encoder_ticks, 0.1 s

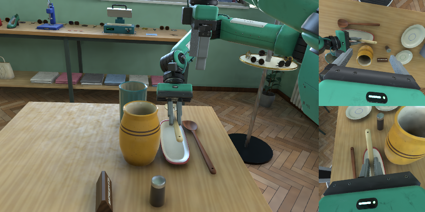R joints 94 42 -106 105 -56 39 -50, 559 -40 101, -4 72 -69, 100 5 -1, 14. L joints 112 23 -85 96 111 -101 76, 531 38 325, 0 0 -100, 0 100 0, 110. Torso joints 619. Camera 638 636 474, -4 -90 -43, -100 1 6
3117,2521,842,3241,1415,2497,1480,14,3320,2305,1077,3136,3316,904,2912,110,619

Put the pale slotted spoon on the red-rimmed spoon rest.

3080,2511,830,3233,1390,2467,1469,0,3320,2305,1078,3136,3317,903,2912,110,619
